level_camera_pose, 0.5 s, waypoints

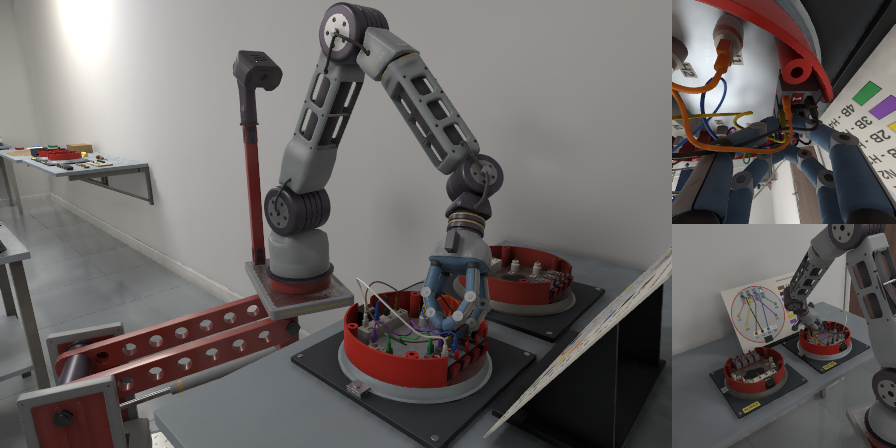R 165 334 609, -28 76 -58, 81 -14 -57, 10, tips 18 -13 147, 18 13 147, -18 4 146, -18 -4 147. Base. Camera 414, -1 27 96, 100 2 0
R541584402472576442581486443010t500500500i500500500m500500500r500500500 B500500500

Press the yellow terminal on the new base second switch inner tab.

R541584402472576442581486442025i500515504m500449446r500552445
